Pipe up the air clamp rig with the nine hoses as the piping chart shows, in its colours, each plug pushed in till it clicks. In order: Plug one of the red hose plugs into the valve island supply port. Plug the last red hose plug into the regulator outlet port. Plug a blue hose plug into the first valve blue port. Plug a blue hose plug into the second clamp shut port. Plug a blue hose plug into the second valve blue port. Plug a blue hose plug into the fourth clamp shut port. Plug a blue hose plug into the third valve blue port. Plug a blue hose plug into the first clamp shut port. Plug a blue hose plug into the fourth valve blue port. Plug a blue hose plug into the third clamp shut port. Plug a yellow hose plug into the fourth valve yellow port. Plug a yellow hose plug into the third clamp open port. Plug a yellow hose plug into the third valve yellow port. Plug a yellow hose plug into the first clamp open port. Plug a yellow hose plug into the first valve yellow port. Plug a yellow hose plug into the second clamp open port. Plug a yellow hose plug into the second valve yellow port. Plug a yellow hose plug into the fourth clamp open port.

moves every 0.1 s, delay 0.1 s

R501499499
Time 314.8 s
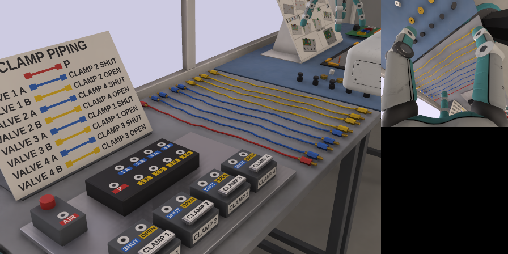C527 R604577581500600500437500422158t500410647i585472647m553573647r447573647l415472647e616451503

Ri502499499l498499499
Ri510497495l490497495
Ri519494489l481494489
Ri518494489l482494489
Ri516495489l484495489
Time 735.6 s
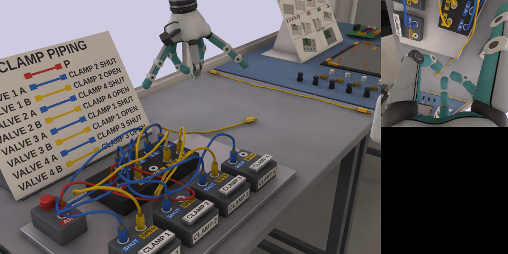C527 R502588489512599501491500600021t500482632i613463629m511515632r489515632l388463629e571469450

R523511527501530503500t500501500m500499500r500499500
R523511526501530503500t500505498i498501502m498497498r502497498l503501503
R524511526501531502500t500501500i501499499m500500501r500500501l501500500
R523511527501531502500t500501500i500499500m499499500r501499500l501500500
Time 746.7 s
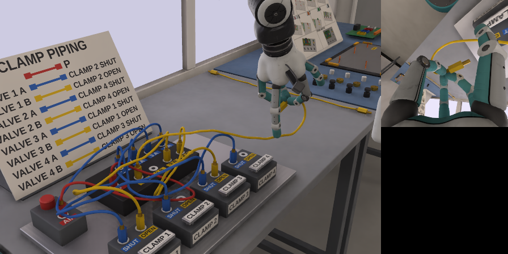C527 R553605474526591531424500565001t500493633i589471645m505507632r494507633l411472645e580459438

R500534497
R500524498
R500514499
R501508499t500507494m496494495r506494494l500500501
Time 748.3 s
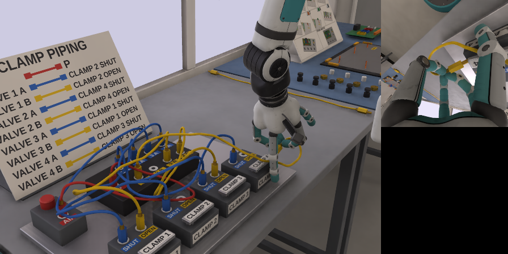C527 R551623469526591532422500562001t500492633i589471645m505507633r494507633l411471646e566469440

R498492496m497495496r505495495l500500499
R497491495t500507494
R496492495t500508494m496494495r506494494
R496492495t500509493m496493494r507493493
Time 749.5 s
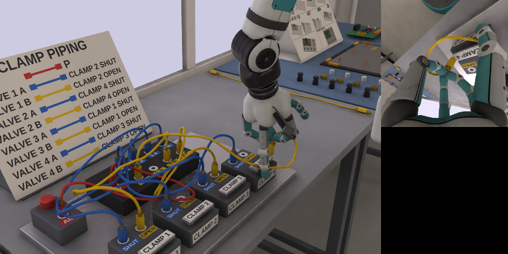C527 R544616463526591532422500562001t500492633i591470644m504507633r493506633l408470644e569466434

R506496506t500506495i507498496m498495496l494498497
R506496506t500507494r506495495
Ri502499499m497494495
Rt500508494
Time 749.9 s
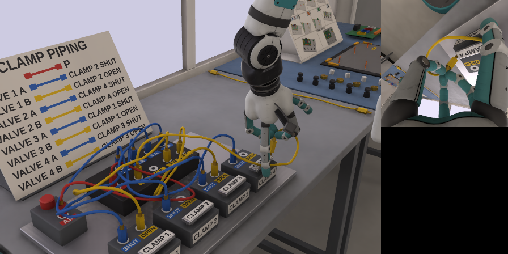C527 R546615465526591532422500562001t500492633i598468640m504507633r493506633l403469641e571465435

Rt500505496m498496497r505496496
R501497500i501500500r504497497l499499499
R501488500i502499499l497499498
R501477500500501501500i503499498l496499497
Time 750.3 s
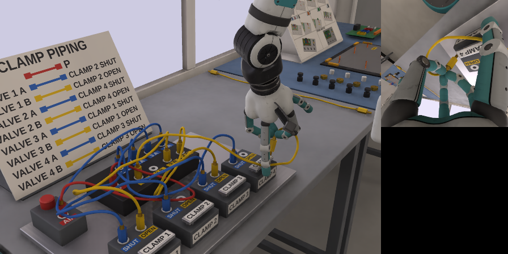C527 R546613465526591532422500562002t500492634i599468640m505507633r493506633l402468640e573464435

R500467499501505500500m498497497l497499498
R498462498501511499500i499501501m498496497r505496496l501500500
R494462497501518499500t500506495i496502503l504501503
R491464496501524498500i495502503m497495496r506495495l505502503
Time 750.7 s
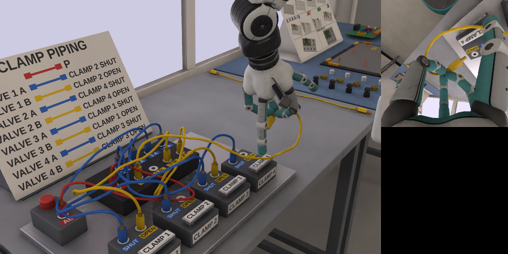C527 R544597463530591528433499574002t500492634i599468640m505508633r493507634l401468640e583457432

R488467494501528497500t500507494i497501502l504502503
R486470493501530497500i498500501m497494495r506494494
R485474491501531497500t500508493m496494495
R485478489501532497500t500509493r507493494
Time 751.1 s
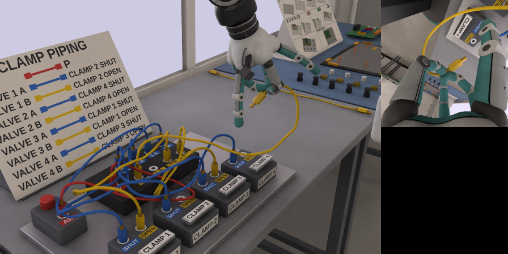C527 R538584459543589513472500596002t500492634i596469642m505508633r493507634l405469642e582457433

R484483488500532497500t500509492m496493494r507493493
R482487487499531497500t500510492i499501500m495493494
R481490485499531498500i498501501m495492493r507492492l501500500
R480493483500531499500t500511491i498501501r508492492
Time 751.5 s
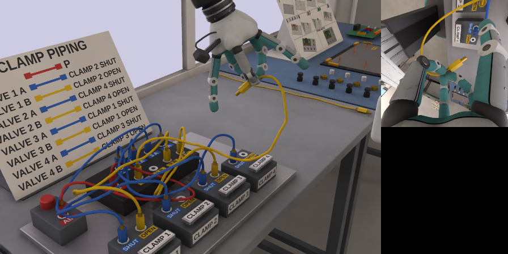C527 R530578452548587490520500598002t500492634i595469642m505508633r493507634l405470643e577461436

R480495483500531499500i498501501l502500501
R480497482499531500500t500512490i497501501m494491492r508491491l503501501
R479498482498531499500i497501502l503501502
R479498482497531498500i497501501l503501502
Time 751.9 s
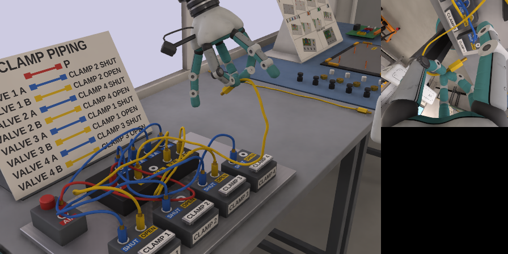C527 R520576444540586468563500578002t500492634i592470644m505508633r493506633l408470644e574463438

R479498482496531498500l502501501
R479498482496531498500i498500501
R480498481496531498500
R480498481497531499500l501500500
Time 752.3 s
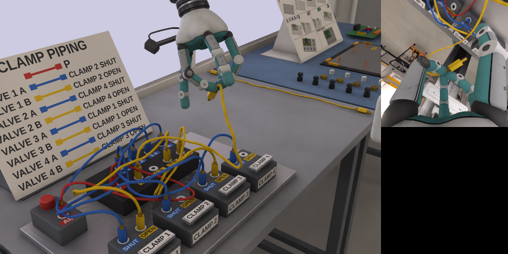C527 R509576434523582448592499540001t500492634i590471645m505508633r494506633l410471645e573464440

R479499481497531500500
R479501480497531501500
R479507481498531501500r508491491
R481515482498530501500
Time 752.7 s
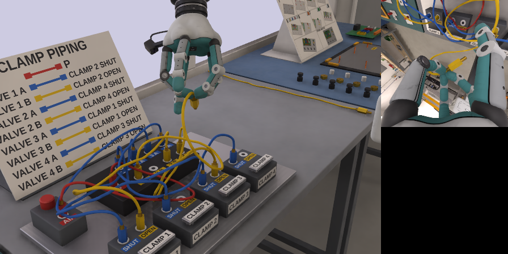C527 R498577425497580440600499494002t500492634i589471645m505508633r494507633l411471645e576462438

R485528486498523501500
R490539490499516502500
R496544495499508501500
R501544499500502501500
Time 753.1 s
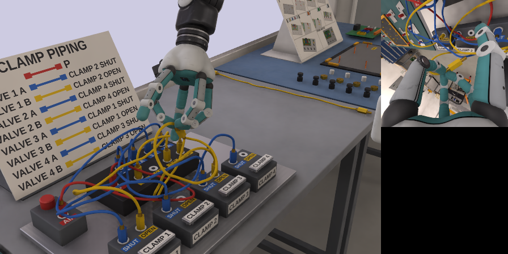C527 R492593421481579441595499468002t500492634i589471645m505508633r494507633l411471645e569467439

R502543500
R503540499
R503531497
R502521494t500509492i501500499m496493494r506493493l499500500
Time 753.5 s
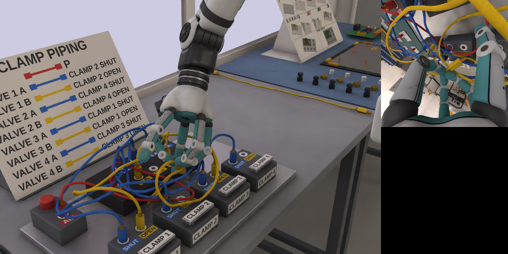C527 R492610420481579441595500468002t500492634i589471645m505508633r494507633l411471645e559476441

R502511493t500510492i502500499r507492493l498499499
R502504493t500507494i501500500m497495496r505495495l499500500
Rt500506495i499500500r505495496
Rl501500501
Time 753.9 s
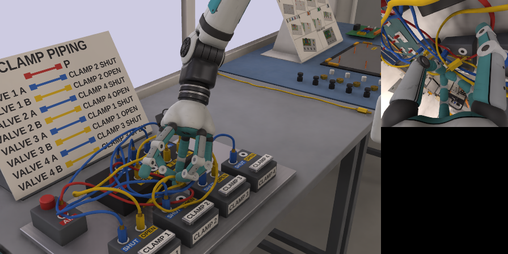C527 R492613418480579442595500468002t500491634i590471645m505508633r494507633l410471645e558478440

hold
Rt500507494
R501500499
R497503497500501500500
R493505495
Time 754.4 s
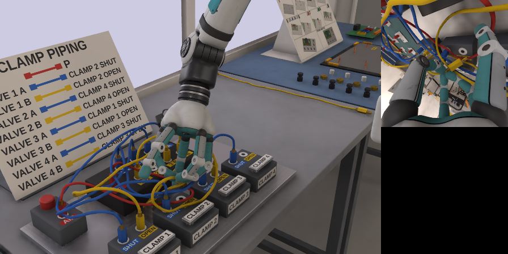C527 R492614417480579442595500468002t500491634i589471645m505508633r494507634l411471645e557478440

R494506496
R498505498
R500503499
Rt500508494r505495495
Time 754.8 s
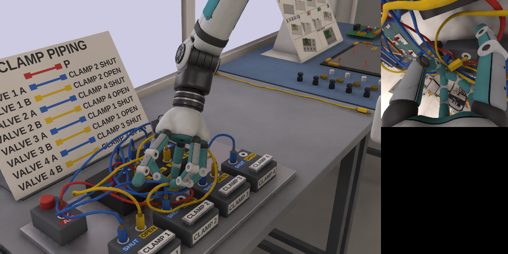C527 R490616416480579442595500467002t500491634i589471645m505508633r494507634l411471645e555481440

Rt500509493m496494495r506494494
Rt500510492m496493494r506493493
Rt500511491m495492494r507492493
R502500499t500512489m494491492r508491491
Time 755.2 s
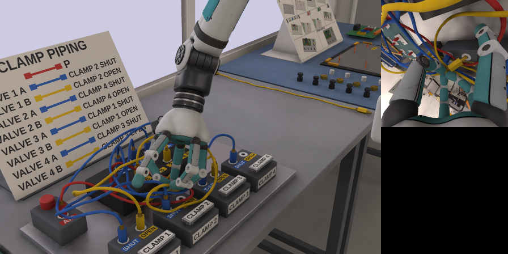C527 R490617416480579442595500467002t500491634i589471645m505508633r494507634l411471645e555481439

R503502495t500513489
R505505491
R505506492
R504505494
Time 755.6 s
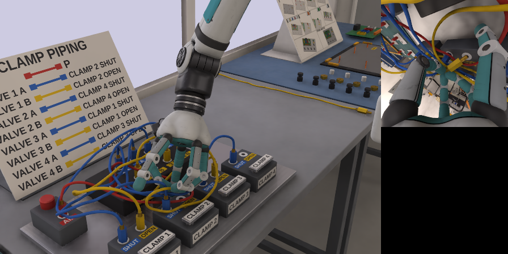C527 R491618414480579442595500467002t500491634i589471645m505507632r494507633l411471645e555481438

R503505495
R503504496499499500500
hold
R502504497
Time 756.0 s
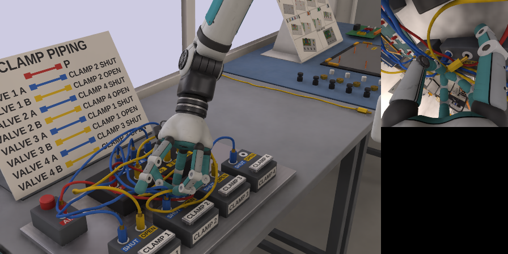C527 R491618413480579442595501468000t500492633i589471645m505506632r494506633l411471645e554481438

hold
hold
R503505495
R504506494
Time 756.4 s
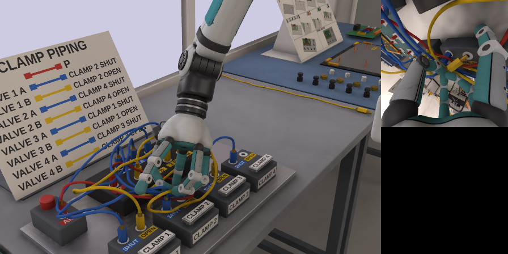C527 R491618413480578441595501468000t500492633i589471645m505505631r494506632l411471645e554481438

R504506495
R504507497
R504508499
R504508502500500499500
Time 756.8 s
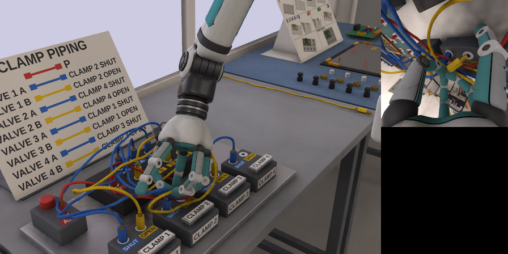C527 R491619413479578441595501468000t500492632i589471645m505505631r494506632l411471645e554481438

R504506504
R503502505
R502499505
R502497506
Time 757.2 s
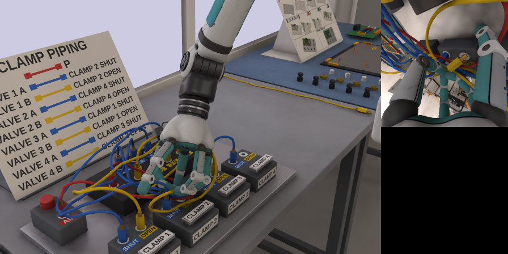C527 R492619415480579442595500468000t500492633i589471645m505505631r494506632l411471645e554481439

R503496507
R504495508t500510492m495494495r506493494
R503495508t500507495i499501501m496497497r505495496
R503496508t500506496m497498498r504496497
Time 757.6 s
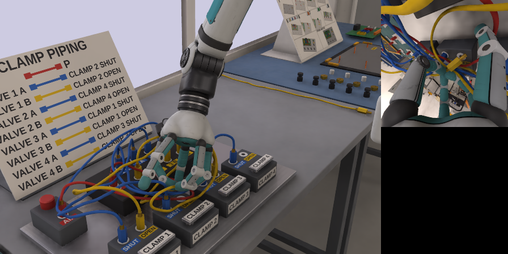C527 R492618417480579441595500468000t500492633i589471645m505505632r494506633l411471645e556480441

R503497509t500507494i501500500m496497496r505495495
R503497509t500508493m496496495r506494494
R503498509t500509492m495494494r506493493
R503498508t500510491m494494494r507492493
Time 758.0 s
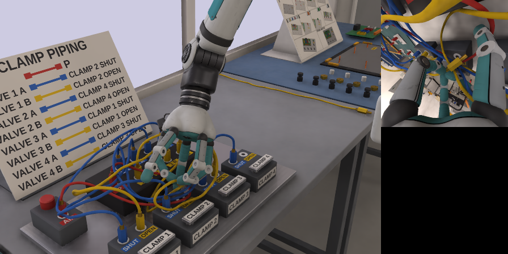C527 R493617421480578441595500468000t500492634i588471646m505506632r494507633l411471645e556480443

R502499505t500511490m494493493r507491492
R502500502
R502501500
Rr508491492
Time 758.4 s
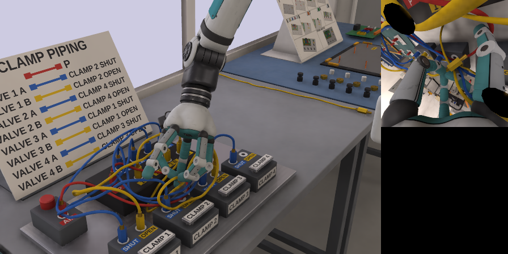C527 R493617422480578441595500468000t500493633i588471646m505506632r494506633l411471645e556480444

hold
hold
hold
hold
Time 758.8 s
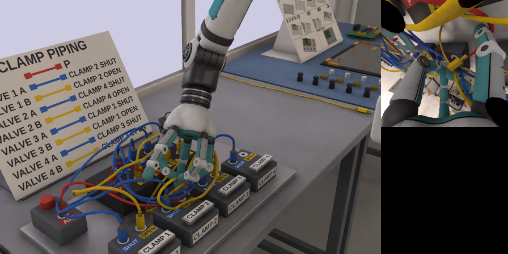C527 R493617422480578441595500468000t500493633i588470645m505506632r494506633l411471645e556480444

hold
hold
hold
hold
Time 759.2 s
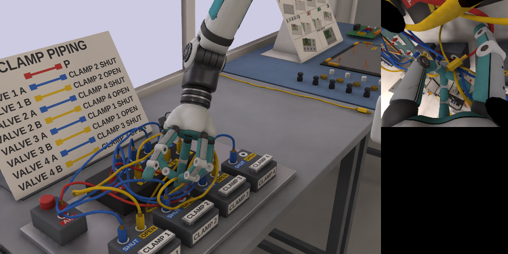C527 R493617422480578441595500468000t500493633i588470645m505506632r494506633l411471645e556480444

hold
hold
hold
R501494497
R501490492
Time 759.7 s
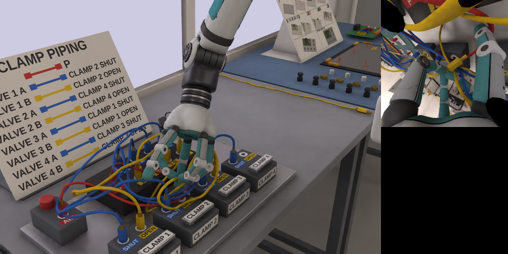C527 R493617422480579441595500468000t500493633i588470645m505506632r494506633l411471645e557480443

R500492486t500510491i500501500m494494494r507492493
R500496481t500509493m495495495r506493494
R499497481t500506495m497497497r504496496
R500498485
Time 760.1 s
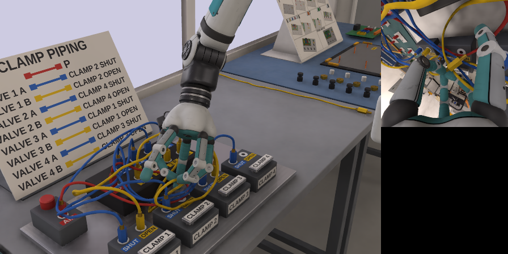C527 R493614415480579442595500468000t500492634i589471645m505506632r494506633l411471645e557478439

R501499489
R501499493
hold
hold
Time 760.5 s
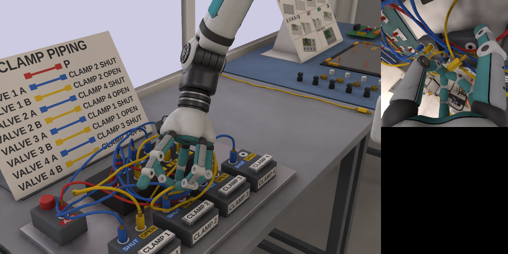C527 R492614411480579442595500468000t500492634i589471645m506506632r494507633l411471645e557478437

Rt500507494m496496496r505494495
R501499499t500508493
R501497499t500509493m495495495r506493494
R502487499500500501500t500510492m494494495r506492493
R502475500500501501500t500509493m495495495r506493494
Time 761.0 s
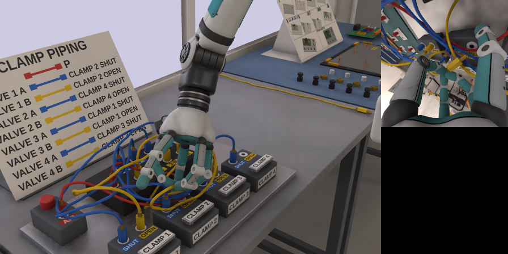C527 R492612411480579442595501468000t500492634i589471645m506506632r494507633l411471645e558476436

R502464501500500500500
R503457502501498499500t500506495m497497497r504495496
R505454505502497499500m496497497r505495496
R509454508503495498500t500508494m496496496r505494495
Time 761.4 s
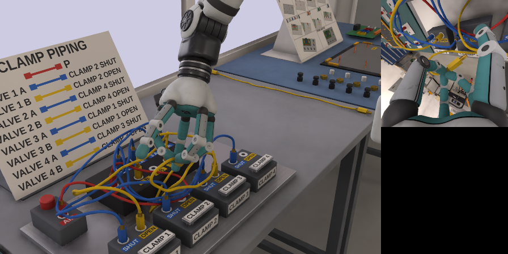C527 R493595412481580443595501469000t500492634i589471645m506506632r494507633l411471645e569466434

R514453512505492498500t500509493m495495495r506493494
R518454517506488498500t500510491m494494494r507492493
R523462523506480499500t500511490m494493493r507492492
R526471527506473499500r508491491
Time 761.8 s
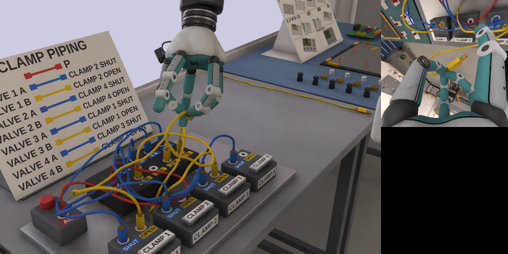C527 R501576419493585447599501489000t500493634i589471645m505506632r494506633l411471645e582458433

R526483527505469499500m493493493
R524492526503468500500
R523498525502467500500
R523501525501467500500
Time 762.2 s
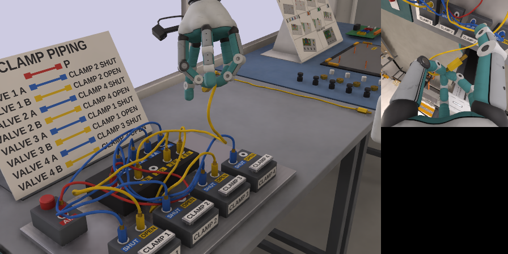C527 R512571431516588455594501535000t500493633i589471645m505506632r494506633l411471645e582458435

R523503524501467500500t500511490
R523503524501467500500
R522502523501467500500
R522502523501467500500
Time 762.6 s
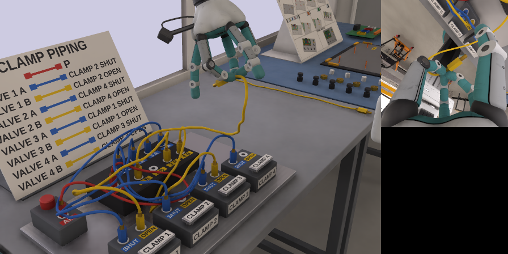C527 R522572442535588469566500576000t500493633i589471645m505506632r494506633l411471645e580459436

R523503523501468501500
R523503523501468501500
R523504523501467501500
R523506522500467501500
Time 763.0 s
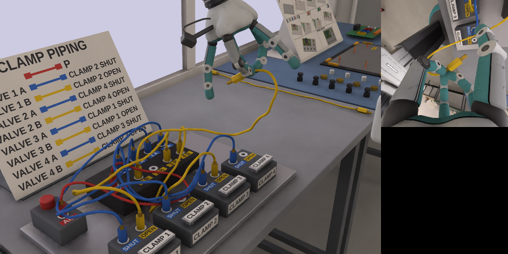C527 R532574453544589490522500598000t500493633i589471645m505506632r494506633l411471645e583458435

R523509521500468501500
R523513521501468501500
R523517520500468501500
R524522519500468502500
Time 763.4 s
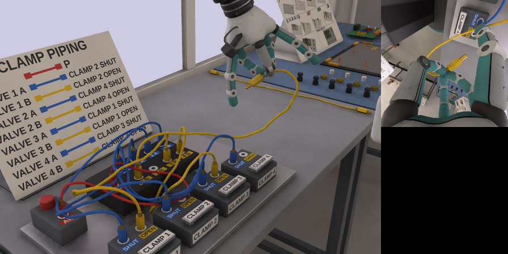C527 R541580463542590511473501596000t500493633i589471645m505506632r494506633l411471645e587455434

R524529518500468502500
R524536517500469502500
R521542514500472501500m494493493
R518546511499476501500
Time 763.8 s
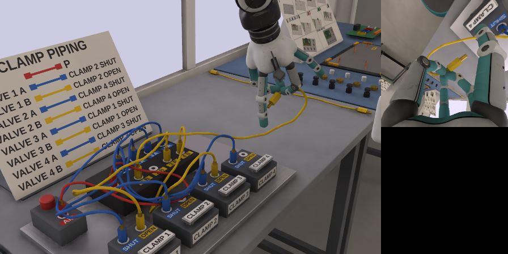C527 R550596472531591528432500574000t500493633i589471645m505506632r494506633l411471645e587456435

R511547505499484501500
R505544500500493501500
R501535498500498501500
R500525499
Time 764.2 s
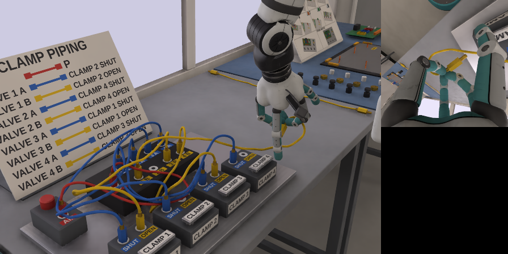C527 R552615473526591532422501562000t500493633i589471645m505506632r494506633l411471645e574464440

R501515499
R501509499t500510492m495494494r507492493
Rt500509493m495495495r507493494
Rt500506495i499500501m497497497r505495496
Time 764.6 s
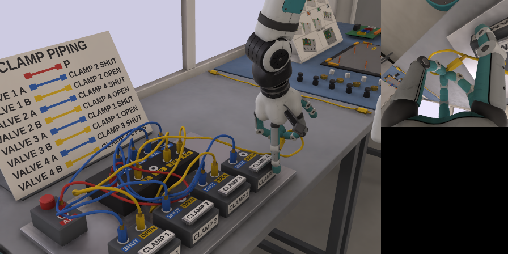C527 R552620472526591531422500563000t500493633i589471645m505506632r494506633l411471645e570467441

Ri499500500
hold
R501500500
R496502498i501500500
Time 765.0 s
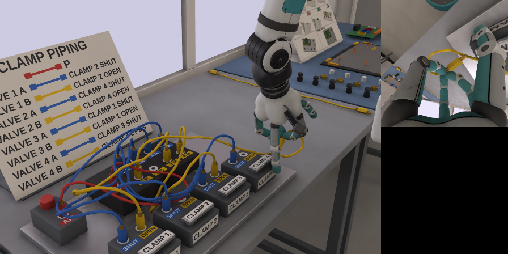C527 R552620472526591531422500563000t500492634i588472645m505506632r494506634l411471645e570467441

R492504496
R493504496501500500500
R497504497t500507494i501501500m496496496r506494495
R499502498500500501500t500508493m496495495r506494494
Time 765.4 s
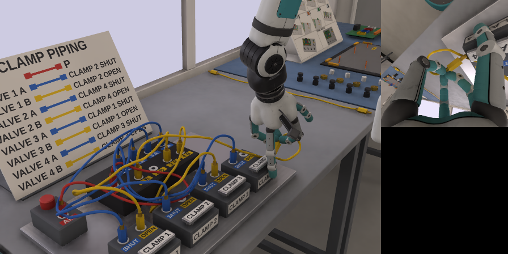C527 R549622471526591532422500562000t500492634i588469645m505506632r494506634l411471645e567469440

R499500498t500509492m495494494r507493493
R499496497t500510491r507492492
R498493496t500511490m494493493r508491491
R497492494t500512490
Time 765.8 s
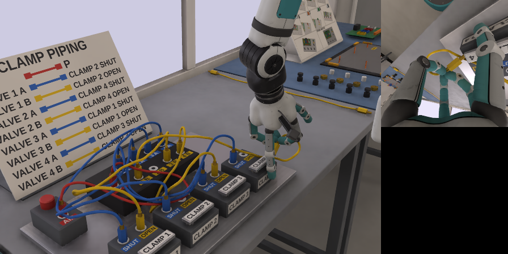C527 R548621469525591532422500562000t500493633i588470645m505506632r494506633l411471645e568468439

R496492493
R496492493
R496493492
R496494492t500511491
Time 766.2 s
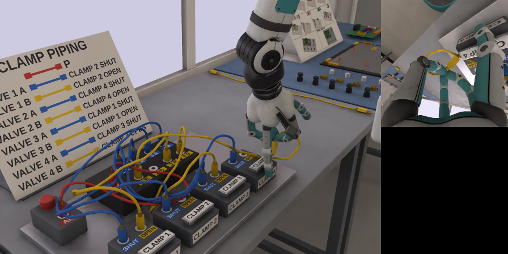C527 R546617466525591532422500562000t500493633i589471645m505506632r494507633l411471645e569466436

R496495491t500511490
R496496491m494492492
R496497492
R496498492
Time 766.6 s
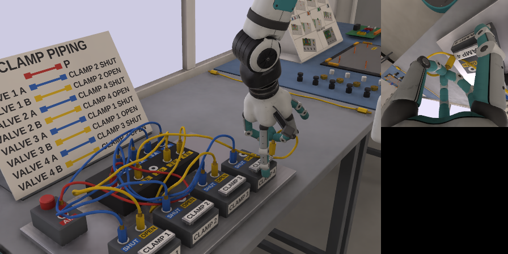C527 R544616463525591532422500562000t500493633i589471645m504506633r494507633l411471645e569466434

R497499493
R502498500
R507497506
R506497505
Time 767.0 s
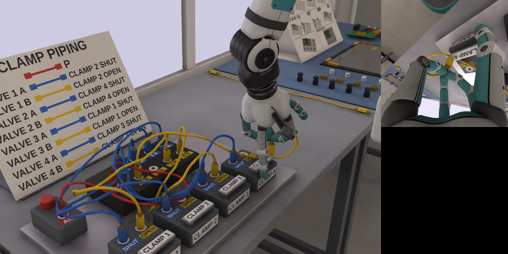C527 R544615463525591532422500562001t500493633i589471645m504507633r494507634l411471645e570465434

hold
hold
hold
Rt500511491m495492492r508491492
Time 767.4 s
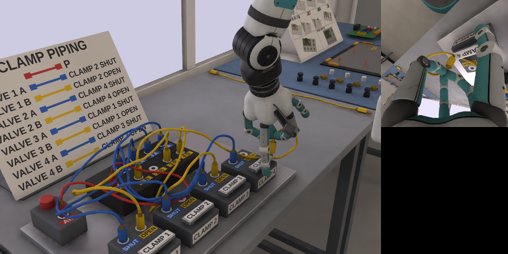C527 R545615463525591532422500562001t500493633i589471645m504507633r494507634l411471645e571465434

Rt500510492m496493493r507492493
Rt500511491m495492492r508491492
Rt500512490m494491492r509490491
R501496500t500511491m495491492r508491491
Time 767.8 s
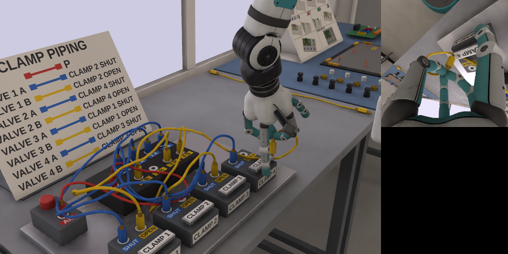C527 R545615463525591532422500562001t500493634i589471645m504507633r493507634l411471645e571465434

R502488501t500510492m495492493r508492492
R502480501t500507494i499500500m497494495r506494494
R502475500r506494495
R502476500t500506495m497495496r505495495
